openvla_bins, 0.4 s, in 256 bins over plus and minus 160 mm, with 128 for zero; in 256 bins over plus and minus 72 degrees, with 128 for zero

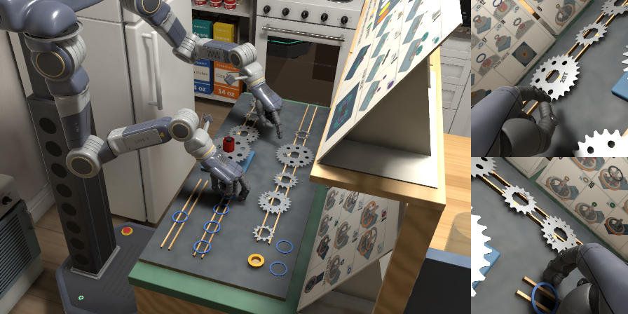R -19 97 1311, -1 80 60, 95 19 -23, 50, tips 15 16 124, 23 80 125, 6 81 125, -10 40 66, -22 39 59. L 97 -94 1531, -4 83 56, -79 -36 49, 0, tips 33 -78 95, 29 -110 121, 5 -40 64, -10 -37 59, -22 -37 55. Base. Camera 899, 3 -80 -61

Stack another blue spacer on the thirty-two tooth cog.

128 130 129 128 128 128 140 128 119 129 128 131 129 128 131 129 128 128 129 128 128 129 128 128 128 128 128 128 0 128 128 128 128 128 128 128 128 128 128 128 128 128 128 128 128 128 128
